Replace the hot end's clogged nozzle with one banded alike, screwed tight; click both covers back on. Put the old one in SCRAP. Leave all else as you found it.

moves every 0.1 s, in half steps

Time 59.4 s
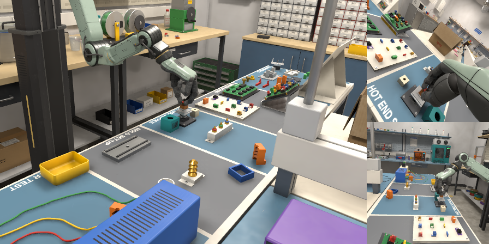C524 R509609544506600498597494478005t520542648i531565649m508567650r487551568e416584601

R501498497500426500500
R501498497502424499500
R501500497503422501500
R501498497503420501500
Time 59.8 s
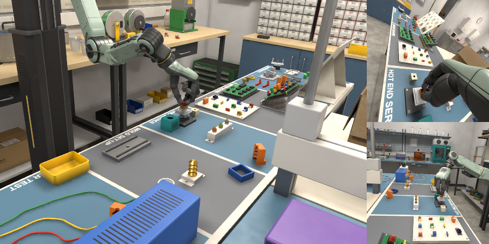C524 R509609543505600501594494534005t520542648i531565649m508567650r487551568e423576588

R501498497502422499500
R501498497502428499500
R501498497503434501500
R502498499501438502500t499510497i499495498m500496498
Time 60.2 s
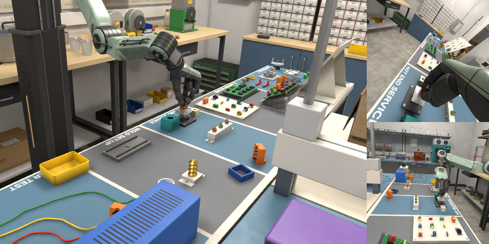C524 R509609543504600505562494578005t520542648i531565650m508567650r487551568e434563576

R502498499500458500500t500503499i500498499m500498499
R502498499500480500500t500499500i500501500m500501500
R500498500501492502500
Rt499499500i499501500m500501500
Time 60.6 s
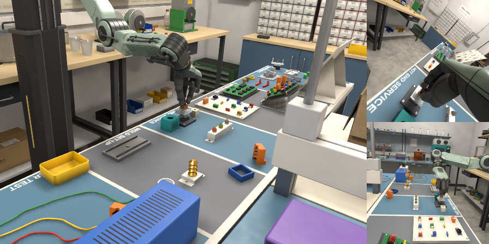C524 R509609543503600505545494589008t521540649i531567650m508568650r487551568e439556572

Rm500501500
Rt500497500i500503500m500503500
Rt500494500i500509500m500509500r500499503
Rt499494500i500510500r500499506
